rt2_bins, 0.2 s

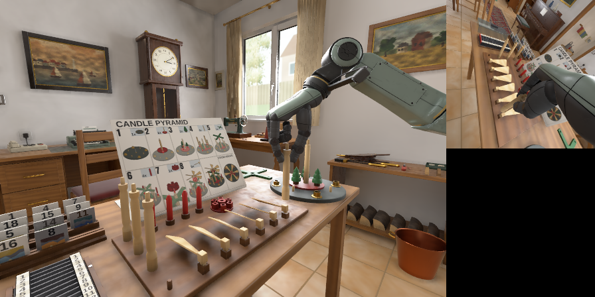R 302 407 177, 0 1 -100, 35 94 1, 2, tips 19 41 148, 21 70 150, 8 54 76, -14 51 68. Camera -105 724 273, 92 -35 -16, -35 -94 -1

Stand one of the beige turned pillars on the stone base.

0 141 93 128 128 128 128 255 128 128 128 128 128 128 128 128 128 128 128 128
